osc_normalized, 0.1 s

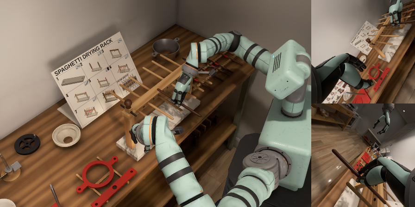R 441 18 293, 3 10 -99, 25 96 10, 5, tips 12 33 105, 19 51 107, 2 51 107. L 440 332 386, 0 0 -100, -87 50 0, 35, tips 12 -16 105, 18 -63 105, 4 -63 105. Base. Camera 115 905 1250, 30 -63 -72, -90 -44 1

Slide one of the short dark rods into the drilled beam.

[-0.017, 0.035, -0.066, 0.000, 0.000, 0.000, 1.00, 0.000, 0.000, 0.000, 0.000, 0.000, 0.000, 0.000, 0.000, 0.000, 0.000, 0.000, 0.000, 0.000, 0.000, 0.000, 0.15, 0.000, 0.000, 0.000, 0.000, 0.000, 0.000, 0.000, 0.000, 0.000, 0.000, 0.000, 0.000]
